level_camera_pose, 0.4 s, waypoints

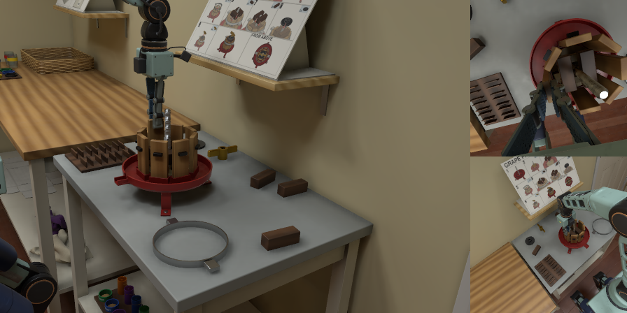R -192 367 1156, 0 100 -1, 58 -1 -82, 11. Base. Camera 550, 2 37 93, 100 -5 0
R452592539500600499558499418011 B500500500

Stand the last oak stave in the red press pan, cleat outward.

R452596539500600499558499418000
